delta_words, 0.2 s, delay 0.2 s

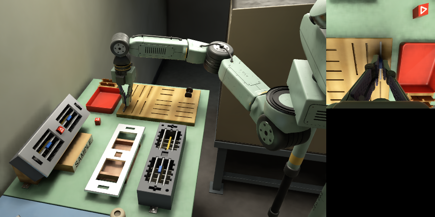R -163 674 952, 0 100 0, -98 0 21, 7. Base. Camera 706, -1 61 80, 100 2 0

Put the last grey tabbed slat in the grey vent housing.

R up 10 close 7 B500500500
